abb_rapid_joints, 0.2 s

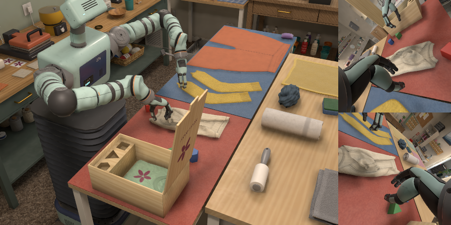R joints 105 63 -89 120 89 -54 59, 473 -58 132, 0 1 -100, 71 70 0, 32, tips 13 17 104, 18 62 105, 3 62 106. L joints 53 89 -39 129 109 -63 22, 427 223 122, 0 0 -100, -64 77 0, 33, tips 12 -17 104, 18 -62 105, 4 -63 105. Torso joints 218. Base. Camera 1076 -1083 1004, -39 71 -58, 89 46 -3
T_ROB_R: MoveAbsJ [105.1,63.0,-88.7,119.7,89.4,-54.2,59.1], vmax, fine, tool0;
T_ROB_R: g_MoveTo 31.5;
T_ROB_R: Set_thumb [12.7,17.5,104.4];
T_ROB_R: Set_index [17.7,61.6,105.2];
T_ROB_R: Set_middle [3.1,61.6,105.6];
T_ROB_L: MoveAbsJ [53.4,88.8,-38.5,128.6,108.7,-62.5,21.6], vmax, fine, tool0;
T_ROB_L: g_MoveTo 33.1;
T_ROB_L: Set_thumb [12.3,-16.7,104.4];
T_ROB_L: Set_index [17.9,-62.2,105.3];
T_ROB_L: Set_middle [3.8,-62.6,105.2];
Set_torso [218.1];
Set_base [0.0,0.0,0.0];

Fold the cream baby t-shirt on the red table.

T_ROB_R: MoveAbsJ [104.8,62.0,-88.5,121.8,86.3,-54.3,63.7], vmax, fine, tool0;
T_ROB_R: g_MoveTo 36.1;
T_ROB_R: Set_thumb [12.8,14.8,104.3];
T_ROB_R: Set_index [17.7,63.6,105.2];
T_ROB_R: Set_middle [3.1,63.6,105.5];
T_ROB_L: MoveAbsJ [53.0,88.6,-38.7,129.9,107.6,-61.6,23.6], vmax, fine, tool0;
T_ROB_L: g_MoveTo 35.9;
T_ROB_L: Set_thumb [12.4,-14.8,104.4];
T_ROB_L: Set_index [17.9,-63.0,105.3];
T_ROB_L: Set_middle [3.9,-63.7,105.2];
